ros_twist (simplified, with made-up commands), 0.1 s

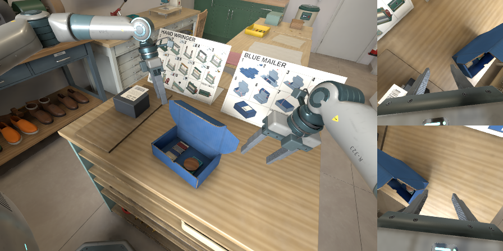R 652 -257 135, 0 31 -95, 46 -85 -27, 78. L 651 170 133, 0 -31 -95, -45 -85 28, 68. Base. Camera 231 -298 576, 58 44 -69, 65 -76 6

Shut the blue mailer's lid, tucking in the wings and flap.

right_twist: {linear: {x: 0.000, y: 0.000, z: 0.000}, angular: {x: 0.00, y: 0.00, z: 0.00}}
right_gripper: {position: 0.078}
left_twist: {linear: {x: 0.000, y: 0.000, z: 0.000}, angular: {x: 0.00, y: 0.00, z: 0.00}}
left_gripper: {position: 0.068}
cmd_vel: {linear: {x: 0.000, y: 0.000}, angular: {z: 0.00}}
